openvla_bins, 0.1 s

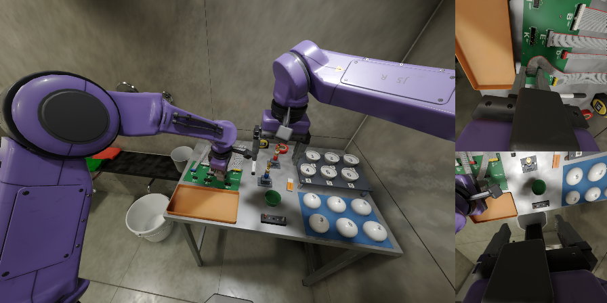R 125 13 426, 0 74 67, 99 10 -11, 94. L -21 91 629, -1 69 72, 31 -68 66, 24. Camera 557, 0 -74 -67

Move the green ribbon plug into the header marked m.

128 128 128 128 128 128 255 129 128 128 127 142 142 0
